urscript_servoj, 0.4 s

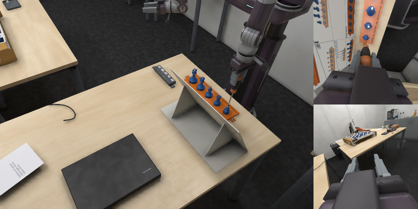R joints 36 56 60 79 1 -100 0, 417 -456 254, 79 -60 -9, -61 -80 0, 50. L joints 17 34 37 97 0 12 -107, 386 286 228, -1 0 -100, -100 0 1, 31. Torso joints 875. Base. Camera 1100 761 942, -36 -56 -75, -85 53 0
servoj([0.6368, 0.9781, 1.0460, 1.3805, 0.0133, -1.7429, 0.0056]) # right
rq_move(120) # right
servoj([0.2929, 0.5930, 0.6402, 1.6985, -0.0009, 0.2160, -1.8646]) # left
rq_move(170) # left
set_torso([0.875])
set_base([0.000, 0.000, 0.0000])

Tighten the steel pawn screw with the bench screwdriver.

servoj([0.2920, 0.5939, 0.6418, 1.6978, -0.0043, 0.2142, -1.7374]) # left
rq_move(174) # left
set_base([0.000, 0.000, 0.0001])
